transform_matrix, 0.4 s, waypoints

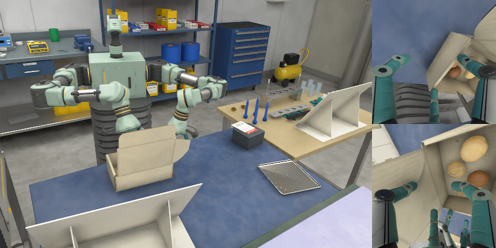R 599 5 139, 46 21 -86, -75 61 -25, 79, tips 0 -47 147, 41 24 146, -42 24 147. L 520 162 83, 2 -26 -96, 92 -38 12, 105, tips 0 61 147, 52 -30 147, -53 -29 147. Base. Camera 1521 -115 764, -83 28 -47, 30 95 4
right matrix: -0.477 -0.749 0.461 0.599 -0.763 0.612 0.205 0.005 -0.436 -0.254 -0.863 0.139; gripper: 0.079; thumb: 0.000 -0.047 0.147; index: 0.041 0.024 0.146; middle: -0.042 0.024 0.147
left matrix: 0.398 0.917 0.020 0.520 0.887 -0.379 -0.262 0.162 -0.233 0.122 -0.965 0.083; gripper: 0.105; thumb: 0.000 0.061 0.147; index: 0.052 -0.030 0.147; middle: -0.053 -0.029 0.147
base: 0.000 0.000 0.000

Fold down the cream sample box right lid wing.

right matrix: -0.704 -0.509 0.495 0.580 -0.564 0.824 0.045 0.001 -0.431 -0.247 -0.868 0.140; gripper: 0.133; thumb: 0.000 -0.086 0.142; index: 0.065 0.037 0.147; middle: -0.065 0.038 0.147
left matrix: 0.394 0.919 0.007 0.520 0.893 -0.381 -0.238 0.163 -0.216 0.100 -0.971 0.072; gripper: 0.104; thumb: 0.000 0.060 0.146; middle: -0.049 -0.034 0.148
